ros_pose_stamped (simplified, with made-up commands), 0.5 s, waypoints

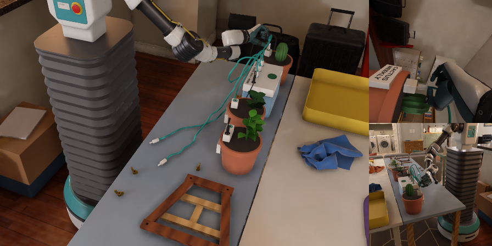R 446 -663 992, 23 -91 -34, 96 15 24, 9, tips 15 30 107, 18 63 107, 6 44 71, -10 42 62, -21 39 57. Base. Camera -1251 -876 1844, 73 27 -63, 37 -93 2
pose: {position: {x: 0.4462, y: -0.6626, z: 0.9920}, orientation: {x: 0.583, y: 0.575, z: -0.292, w: 0.494}}
gripper: {position: 0.0088}
thumb: {thumb_x: 0.0149, thumb_y: 0.0299, thumb_z: 0.1065}
index: {index_x: 0.0183, index_y: 0.0631, index_z: 0.1070}
middle: {middle_x: 0.0062, middle_y: 0.0443, middle_z: 0.0706}
ring: {ring_x: -0.0103, ring_y: 0.0415, ring_z: 0.0624}
little: {little_x: -0.0214, little_y: 0.0392, little_z: 0.0569}
base: {forward: 0.0000, left: 0.0000, turn_left: 0.000}

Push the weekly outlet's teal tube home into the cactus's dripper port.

pose: {position: {x: 0.4466, y: -0.6620, z: 0.9895}, orientation: {x: 0.584, y: 0.575, z: -0.292, w: 0.493}}
gripper: {position: 0.0174}
thumb: {thumb_x: 0.0185, thumb_y: 0.0242, thumb_z: 0.1070}
index: {index_x: 0.0173, index_y: 0.0681, index_z: 0.1080}
middle: {middle_x: 0.0062, middle_y: 0.0439, middle_z: 0.0748}
ring: {ring_x: -0.0104, ring_y: 0.0406, ring_z: 0.0654}
little: {little_x: -0.0210, little_y: 0.0387, little_z: 0.0589}
base: {forward: 0.0000, left: 0.0001, turn_left: 0.000}
